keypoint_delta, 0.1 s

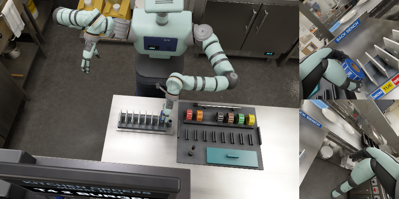R -257 886 697, 0 100 0, -45 0 -89, 81, tips 13 -10 103, 18 89 104, 3 90 105. L 74 1127 551, -16 99 2, 10 0 99, 52, tips 13 -8 104, 19 -72 105, 5 -73 105. Base. Camera 1249, 0 87 50, 100 0 0

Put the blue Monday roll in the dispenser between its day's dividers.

R499500500 L480507502529503482532503511t501482498i499510500m501510499 B500500500
